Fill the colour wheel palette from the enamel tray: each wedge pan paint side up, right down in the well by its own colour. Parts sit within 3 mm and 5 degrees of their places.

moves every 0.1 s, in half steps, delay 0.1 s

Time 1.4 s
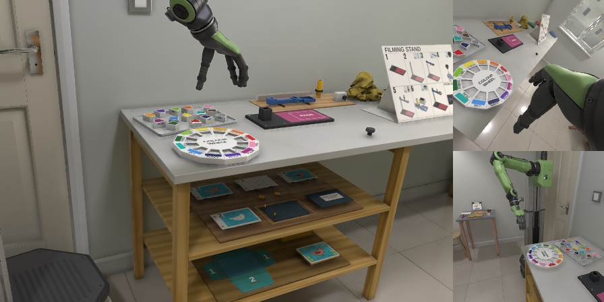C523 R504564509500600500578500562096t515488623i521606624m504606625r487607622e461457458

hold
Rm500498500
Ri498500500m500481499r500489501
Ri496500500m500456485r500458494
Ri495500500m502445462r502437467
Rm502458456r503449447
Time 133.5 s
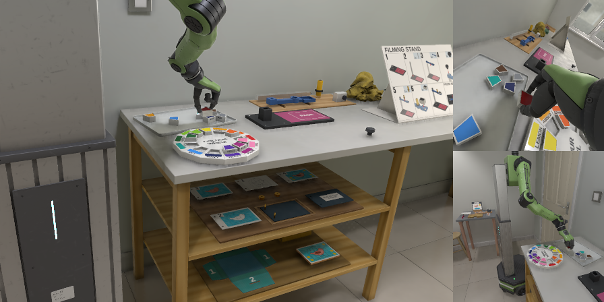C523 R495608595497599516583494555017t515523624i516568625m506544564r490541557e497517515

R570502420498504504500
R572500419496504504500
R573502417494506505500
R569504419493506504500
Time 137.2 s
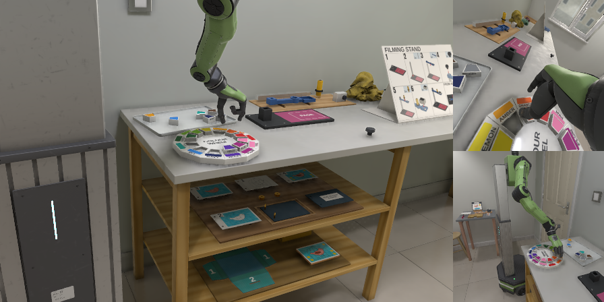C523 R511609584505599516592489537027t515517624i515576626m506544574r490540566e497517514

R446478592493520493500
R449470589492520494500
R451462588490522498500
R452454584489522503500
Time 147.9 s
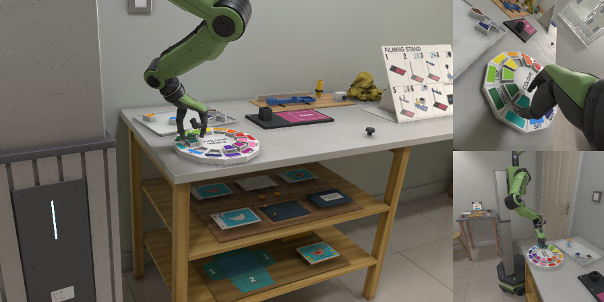C523 R485613547506600495586498552027t515517624i515576625m506543574r490540566e509521502

R483486543496466498500
R483490546496462498500
R482494548494462500500
R483496546494462500500
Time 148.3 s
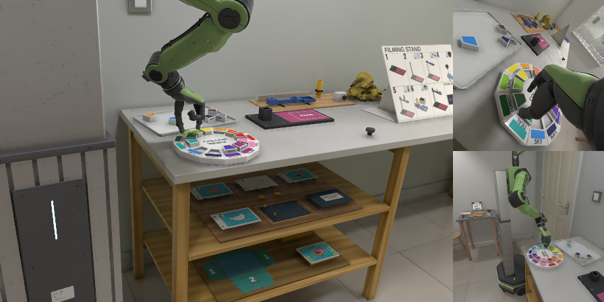C523 R481610557508599493567500574027t515517624i515576625m506543574r490541566e510517510

R483498546496462498500
R485498545497462500500
R483498543497462500500
R482498542497462500500
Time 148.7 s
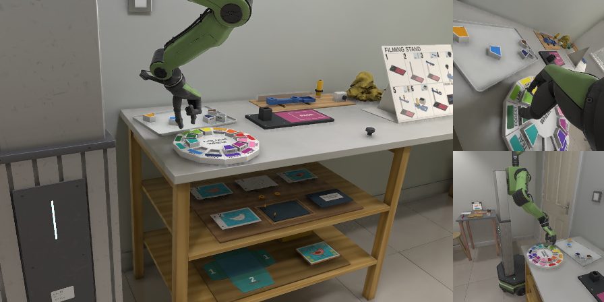C523 R478610566510599493547501588027t515517624i515576625m506543574r490541566e510514516

R482500542497462500500
R483500541499460499500
R483498541499462499500
R483498538499462499500
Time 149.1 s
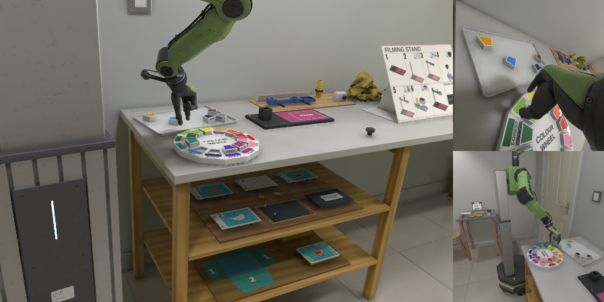C523 R474610574513599494520503598027t515517624i515576625m506543574r490541566e509512521

R482498536500462497500
R482498533501462499500
R484498532501462499500
R485498531501462499500
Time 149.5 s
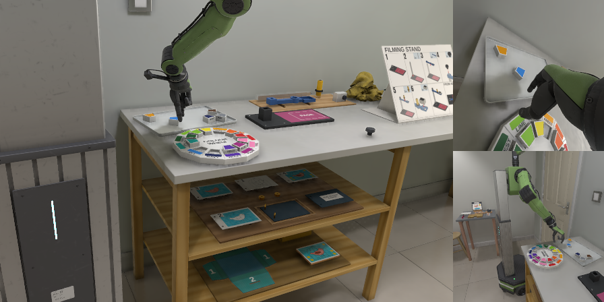C523 R471609582516599498492503600027t515517624i515576625m506543574r490541566e509510525

R486498529503462500500
R488496528503462500500
R487494526504462499500
R487494524504462499500
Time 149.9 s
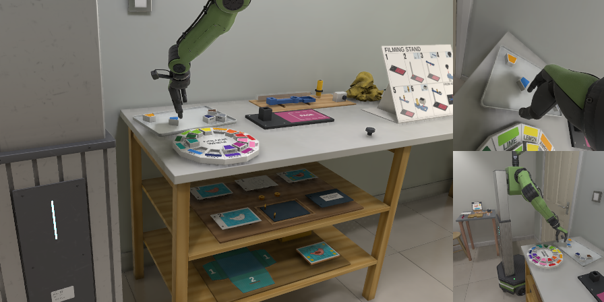C523 R468609588516599504465502594027t515517624i515576625m506543574r490541566e508508529

R488494522504462499500
R489492521506462500500
R491492520507462499500
R492490518507462499500
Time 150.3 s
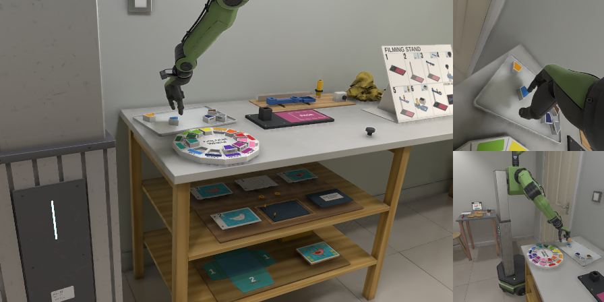C523 R466607593515598512440499580027t515517624i515576625m506543574r490541566e508506532

R494488517507462499500
R492486515507462499500
R494484514508464500500
R495484513507464502500
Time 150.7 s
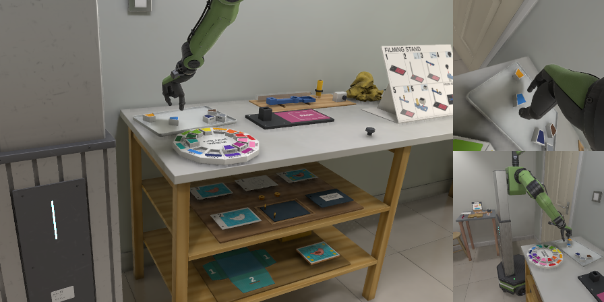C523 R464605597511597521420496560027t515517624i515576625m506543574r490541566e507503535

R495482513508462500500
R497482511508462500500
R498480510508462500500
R497480508508464500500
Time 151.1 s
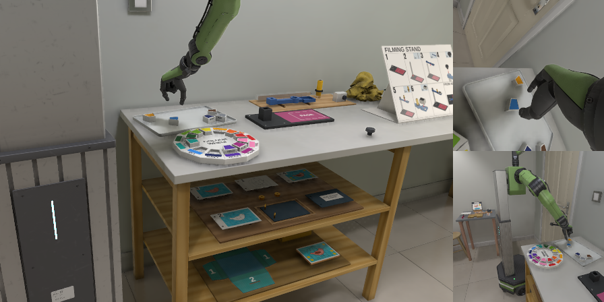C523 R463601600503596529407493535027t515517624i515576625m506543574r490541566e506500539

R498478507510464499500
R500476506510464499500
R500474506508462500500
R500474506508462500500
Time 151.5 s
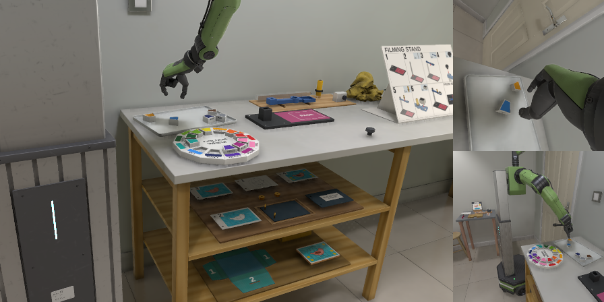C523 R462596602495593536401491508027t515517624i515576625m506543574r490541566e504496543

R500474506508464500500
R501478504508472500500
R500484503506480500500
R500490500503488500500
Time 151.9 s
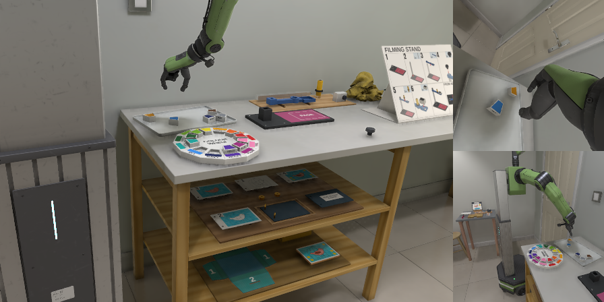C523 R462591603486591539402491484027t515517624i515576625m506543574r490541566e502493547

R500494500503492500500
hold
R500498500500500500500
hold
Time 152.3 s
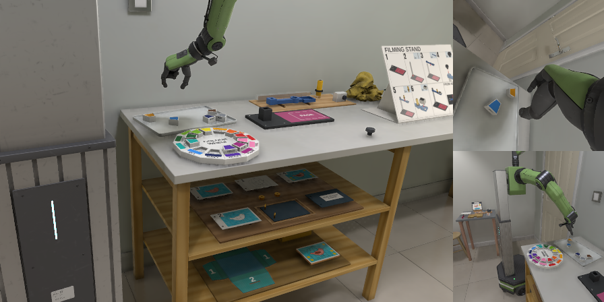C523 R462590603484590540403492479027t515517624i515576625m506543574r490541566e502492547

hold
R499504499
R499516499e500516500
R500532500e500532500
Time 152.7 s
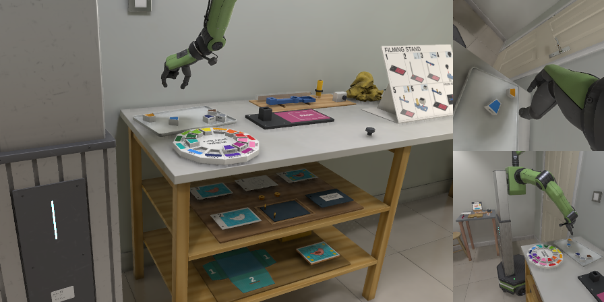C523 R462591603484590540402492479027t515517624i515576625m506543574r490541566e502493547

R500546500e500544500
R499556501e503548497
R499556501e502548496
R500554503e501546499
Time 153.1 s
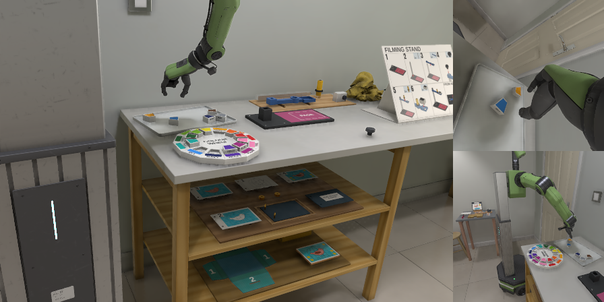C523 R462601603485590540402492480027t515517624i515576625m506543574r490541566e502503547

R500550503e500544500
R500548503e500544500
R500540503e498542504
R498526504e497530506
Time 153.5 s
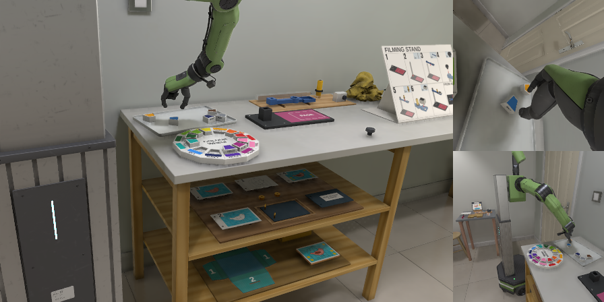C523 R462610603485590540402492480027t515517624i515576625m506543574r490541566e502513547

hold
R499498499
hold
hold
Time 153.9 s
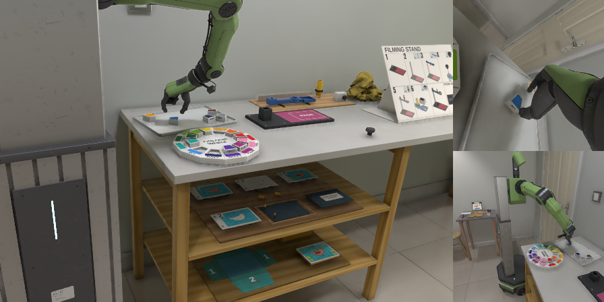C523 R462613603484590540402492479027t515517624i515576625m506543574r490541566e502515547

hold
R500514497507504496500
R499528496516510493500
R499530496517514492500
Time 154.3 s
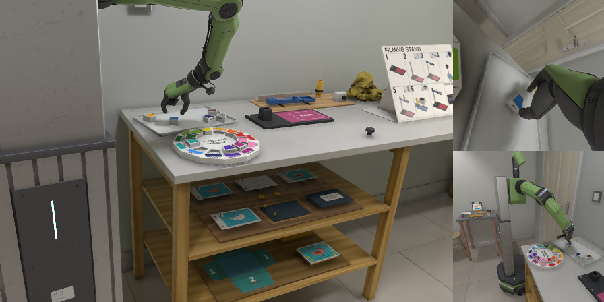C523 R462615603487589545402495482027t515517624i515576625m506543574r490541566e503517545

R497526497516514493500
R497518497511510495500
R499514499507506496500t500504500i500496500
R499506501504504499500t500508500i500492500
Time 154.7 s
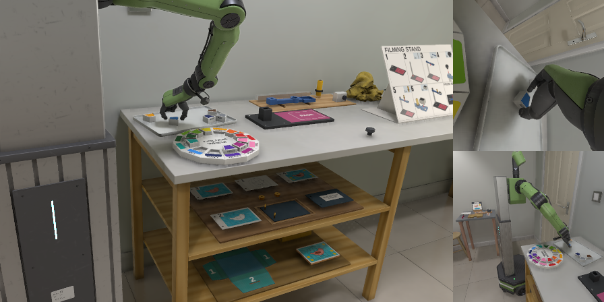C523 R462620603495585553401500490026t515518624i515575625m506543574r490541566e505521540

R500504500t500505499i500495499m500500499
Rt500502500i500497500m500501500
Ri500498500
Rt500505499i500493499m500500499r500500499
Rt500511498i501488497m500500497r500500497
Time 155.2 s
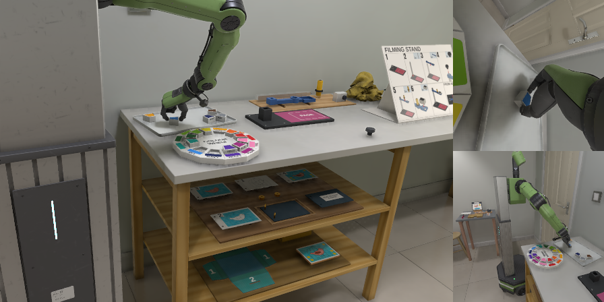C523 R462620603495584554400500491019t515522624i515569625m506544574r490541565e506522539

Rt501514497i502486496
Rm500500497r500500497
R499498501t501514497m500500497r500500497
R499494501497496500500i501488497m500500497
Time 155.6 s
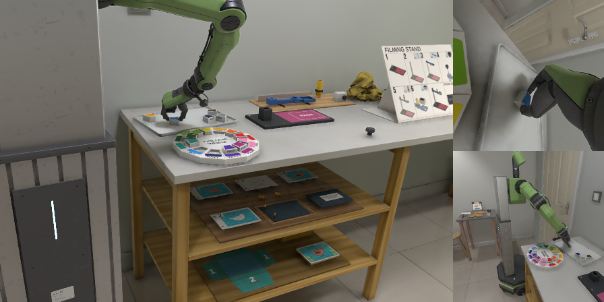C523 R462620603495584554400500491017t515523624i516568625m506544570r490541562e506522539

R500488503493494501500m500500497r500500497
R501482501489490505500
R500474506484490507500m500500497r500501497
R487468521484500504500
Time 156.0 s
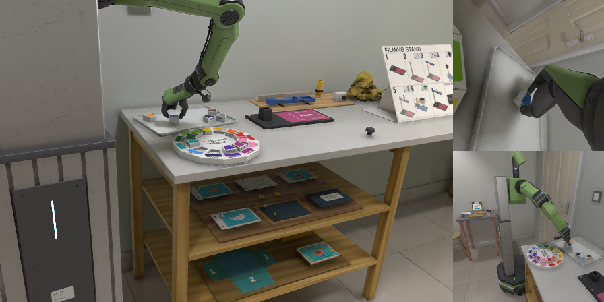C523 R462616603490588547401496485017t515524624i515568625m507544567r490541558e504518544

R471464536486512502500m500500497r500501498
R459470541492522500500
R456478538499530496500
R464486529503536494500m500501499r500501499
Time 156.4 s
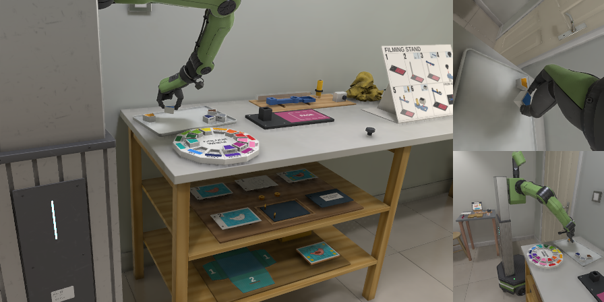C523 R455610611497591542400496500017t515524624i515568625m507544564r490542556e500512550

R471492516503536494500
R479498506503534494500
R482500501503534494500
R486500494502534493500
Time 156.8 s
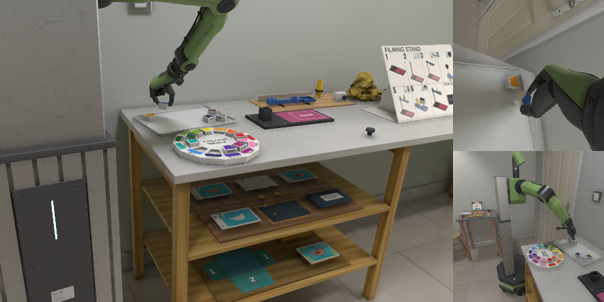C523 R451609613512590543403500525018t515524624i515568625m507545563r490543556e500512550

R490500490502534493500
R495500483503534494500
R499500479503534494500
R505498473503534494500
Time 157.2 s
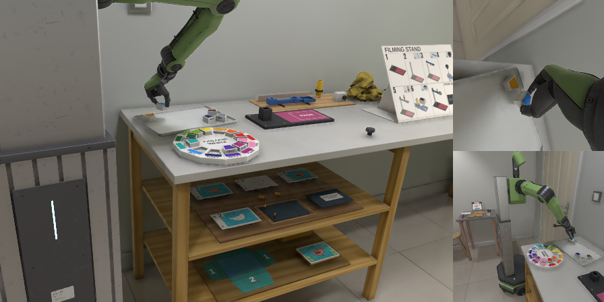C523 R450609610526588539413504549018t515524624i515568625m507545563r490543556e501513550

R511498468502536496500
R515500464502538496500
R518500461502536496500
R520500457502536496500
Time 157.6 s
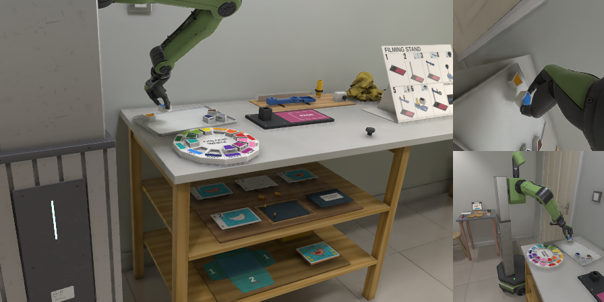C523 R453609602538587532429506570018t515524624i515568625m507545563r490543556e502515547

R525498454502536496500
R530498450502536496500
R531498449502536496500e509516480
R534500446502538496500e509514483
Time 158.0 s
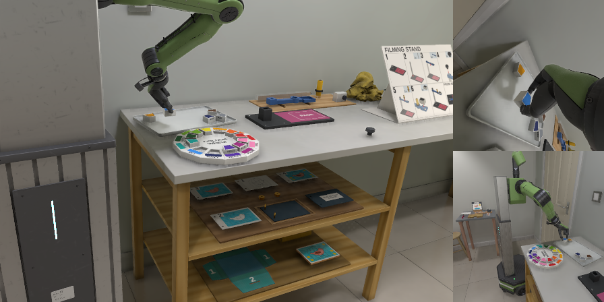C523 R460609590548585520453506588018t515524624i515568625m507545563r490543556e504518543

R536500444502538496500e508514485
R536500444503536497500e508512482
R537500440503536497500e509510480
R540500437503536497500e509512478
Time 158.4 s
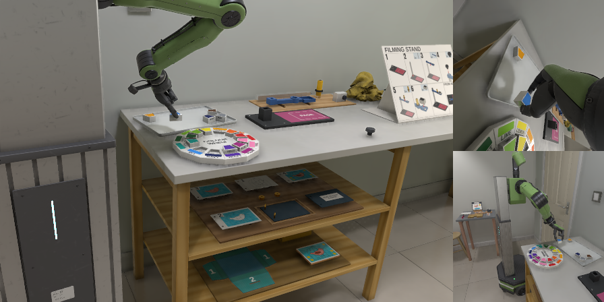C523 R468609578554584507479505598018t515524624i515568625m507545563r490543556e506520540

R541500436503536497500
R540500437503536497500
R539502436503536497500
R539502433503538497500
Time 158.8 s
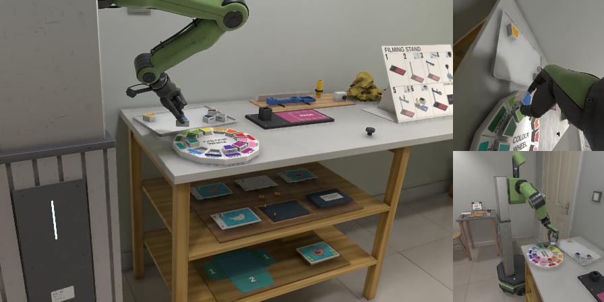C523 R476609566555583496502503600018t515524624i515568625m507545563r490543556e508522535

R539500433504538496500
R539500433504538496500
R536502433503536494500
R536504433503536494500
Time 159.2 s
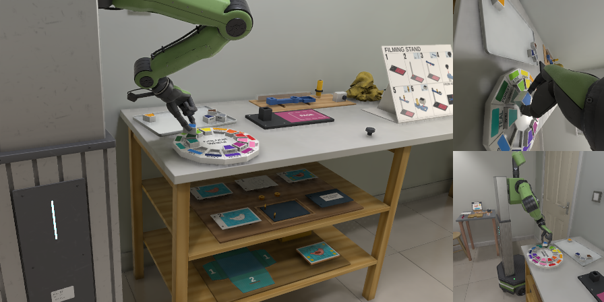C523 R484609551554582484530499596018t515524624i515568625m507545563r490543556e511527525

R536506433504534496500
R530506444503528497500
R521506461503522497500
R512504478501514499500
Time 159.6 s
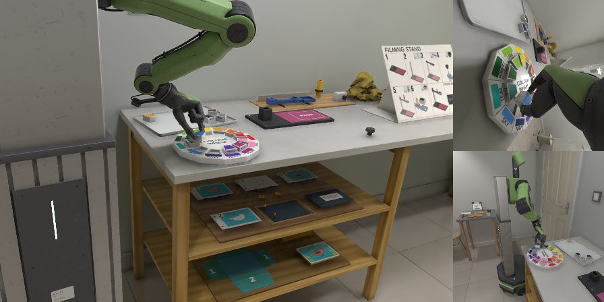C523 R490610539552582475549496587018t515524624i515568625m507545563r490543556e512529516

R505502487
R502500496500502500500
hold
R500500500
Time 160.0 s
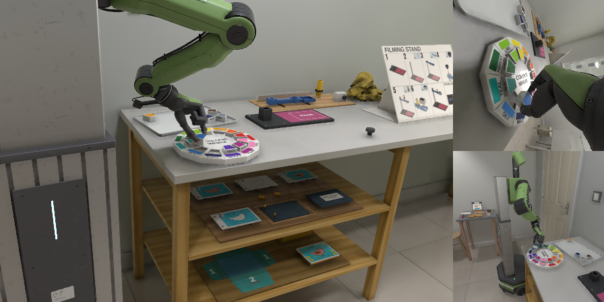C523 R491610538551582474552495586018t515524624i515568625m507545563r490543556e513530515

hold
R500502500
R500512503501502504500
R498522504503504509500
R500524503503502509500
R503520500501502507500
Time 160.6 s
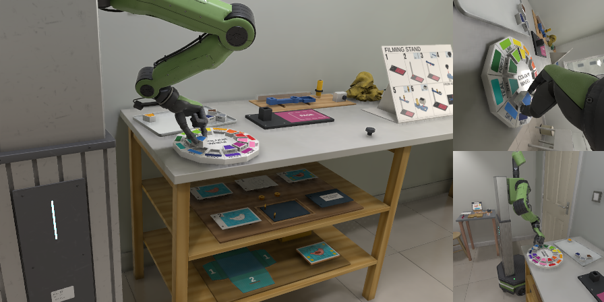C523 R491614538548584474553496585018t515524624i515568625m507545563r490543556e513530513

R503518500500500506500
R500514500498500504500t500510498i502491498
R499510501500500503500t501504500i501497500
Rt501499500i500501500
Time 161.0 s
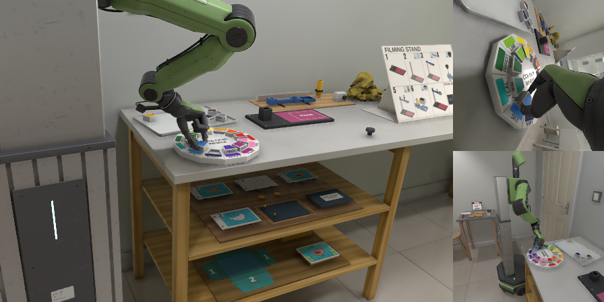C523 R491617538545585473554499584018t515524624i515569625m507545563r490543556e513531512

R500502500t501498500i500502500
Rt501497500i500503500
R500500500500500500500t500496500i500504500
Rt500496500i500504500m500499505r500498504
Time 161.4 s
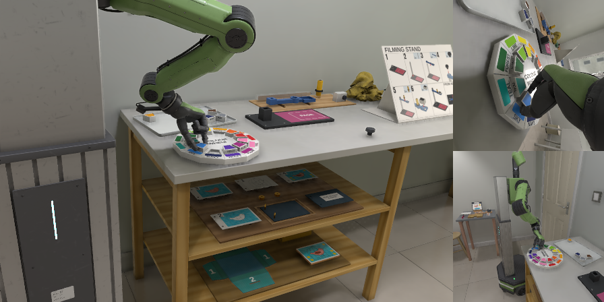C523 R491618538544586473554499584022t515521624i515571625m507545563r490543556e513531512

Ri500504500m500498507r500497506
Rt500498500m500498508r500497507
R499492499500500497500m500500506r500499506
R497482500500498494500m500501504
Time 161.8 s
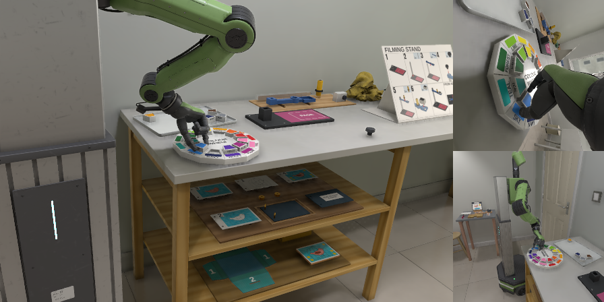C523 R491618538544586473554499584026t515518624i515576625m507543571r490539562e513531512

R494474511502494493500r500501503
R488472531502486493500
R481474556502478493500
R474480583502470496500m500500501
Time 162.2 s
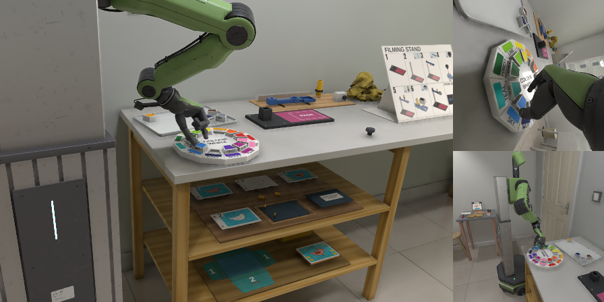C523 R490612543550584477547496588027t515517624i515576625m507544574r490540566e512529519

R472486598503464500500
R473492603503462500500
R474496604503462500500
R473498603501464501500
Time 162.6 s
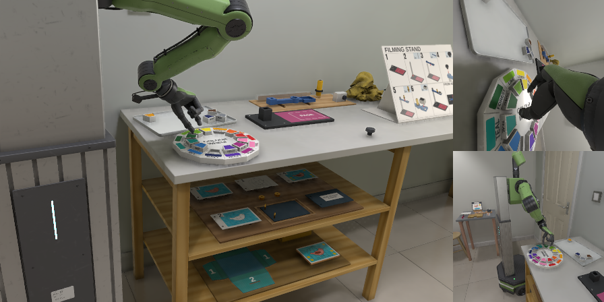C523 R484610564555583492523494597028t515517624i515576625m507544574r490540566e509524532

R474500604501462501500
R476500605500462503500
R477500604500464503500
R479500603498464504500
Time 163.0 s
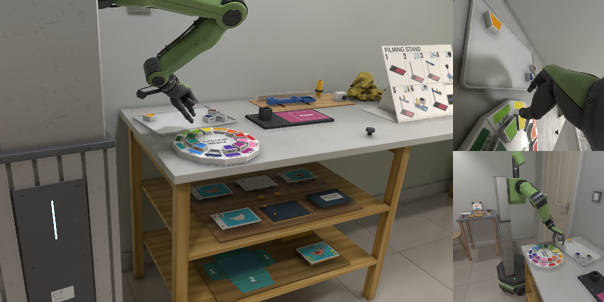C523 R479610586554584507496494600028t515517624i515576625m507544574r490540566e505519542

R482498597498464504500
R487498592497466506500
R491498583497468506500
R495498573496470507500
